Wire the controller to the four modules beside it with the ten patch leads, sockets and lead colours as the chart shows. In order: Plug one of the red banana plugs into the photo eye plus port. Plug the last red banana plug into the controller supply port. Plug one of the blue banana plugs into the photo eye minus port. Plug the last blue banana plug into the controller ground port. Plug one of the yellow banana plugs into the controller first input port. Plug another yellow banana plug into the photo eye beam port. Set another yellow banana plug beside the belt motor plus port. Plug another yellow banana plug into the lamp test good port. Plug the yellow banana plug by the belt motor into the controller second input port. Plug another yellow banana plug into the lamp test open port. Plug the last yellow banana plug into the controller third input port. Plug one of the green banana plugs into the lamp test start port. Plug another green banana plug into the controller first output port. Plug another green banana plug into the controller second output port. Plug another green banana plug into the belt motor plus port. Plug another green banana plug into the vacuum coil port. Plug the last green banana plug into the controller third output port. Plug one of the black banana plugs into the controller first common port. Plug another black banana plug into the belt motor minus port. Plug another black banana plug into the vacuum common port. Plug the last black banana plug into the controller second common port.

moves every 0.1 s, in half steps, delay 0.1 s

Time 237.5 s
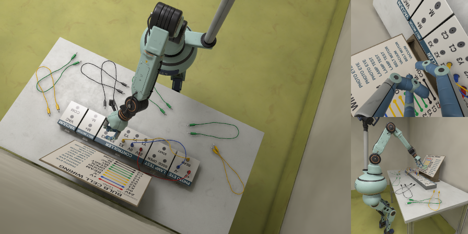C572 R449828334447579470585549478033t500528602i520512646m480511647e511723412

R426496539490520470500
R426496539490520470500
R427500540490522473500
R426502539488522472500
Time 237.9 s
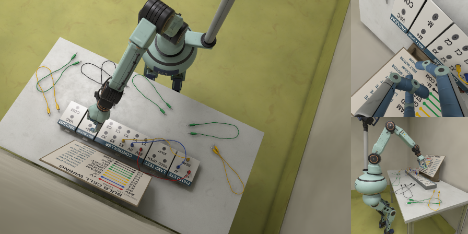C572 R434828341459586471588530463033t500528602i520512646m480511647e505723414

R427502538488520472500
R430504538488520472500
R430506538488520472500
R427510538488520472500
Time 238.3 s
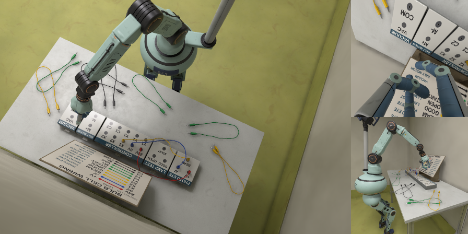C572 R419829350473591468585507448033t500528602i520512646m480511647e495726416

R426514539488520472500
R426516539488520472500
R428520539488520472500
R428526539488522472500
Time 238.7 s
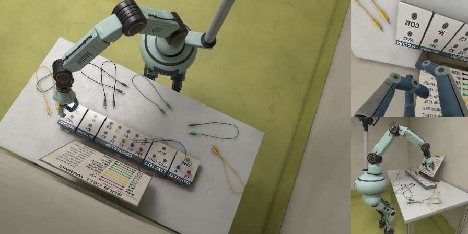C572 R403832358488592463576484436033t500528603i520512646m480511647e480733417

R426532539488522472500
R430542538488520472500
R434550536488520472500
R437558533488520472500
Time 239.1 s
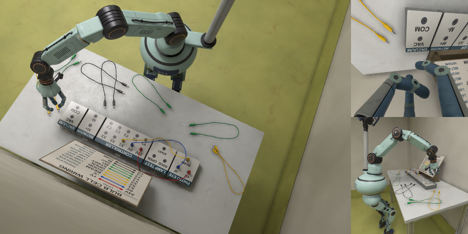C572 R387839366502590456559463428033t500528602i520512646m480511647e463746420

R440568533488520472500
R444576532487520473500
R445578530488522475500
R452574526490520476500
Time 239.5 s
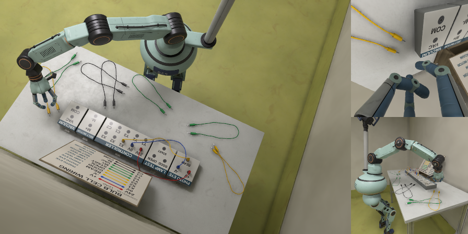C572 R375854373514584447538446424033t500528603i520512646m480511647e446768426

R463568520491516480500
R482560510494510489500
R494548503
R499526499497500500500
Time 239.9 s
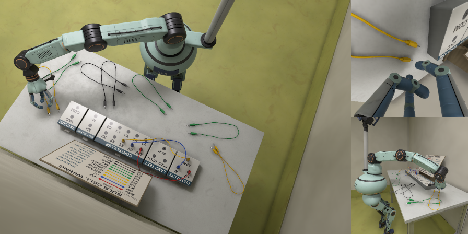C572 R368868377519579442523439424033t500528602i520512646m480511647e438793432

R499508499
hold
hold
R501518490500498500500
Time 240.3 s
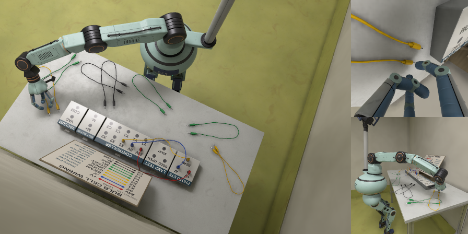C572 R368871377519579441523438425033t500528602i520512646m480511647e437796432

R503536483500494500500
R503540486
R500532494500498500500
R500518500
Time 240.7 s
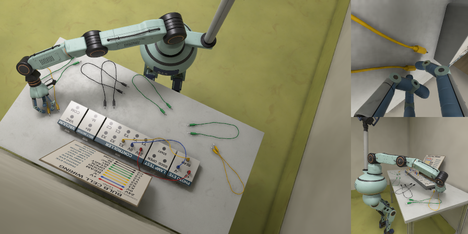C572 R369877374521579442525438425033t500528602i520512646m480511647e437805431

R500506500
hold
hold
Ri492495499
Ri487492493m506496500
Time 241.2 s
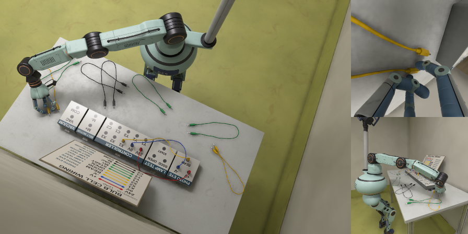C572 R369879374521579442526438426033t500528602i520512646m481512646e437808432

Ri487492493m509494498
Ri488492492
Ri488493492
Ri488494491
